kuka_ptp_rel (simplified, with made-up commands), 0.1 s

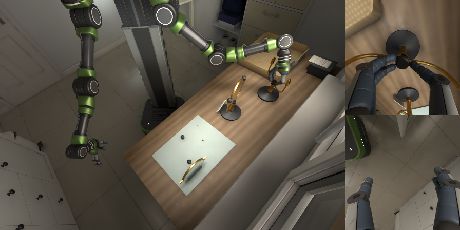R joints -1 51 24 0 -115 1, 646 -213 -9, 0 0 -100, 100 0 0, 126, tips 0 -75 146, 12 74 147, -12 74 147. L joints 88 39 70 37 -92 118, 167 844 127, -1 -1 -100, 95 33 -1, 28, tips 0 24 144, 12 -22 146, -12 -21 146. Torso joints 566. Base. Camera 948 405 946, -53 -17 -83, -11 98 -13

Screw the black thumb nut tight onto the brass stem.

R: PTP_REL {A1 0.00, A2 -0.03, A3 0.06, A4 0.00, A5 -0.03, A6 0.00}
L: PTP_REL {A1 -0.29, A2 -0.99, A3 1.69, A4 -1.68, A5 1.97, A6 3.46}
L: GRIP(30.7)
L: SET_thumb({thumb_x 0.0, thumb_y 0.9, thumb_z 0.1})
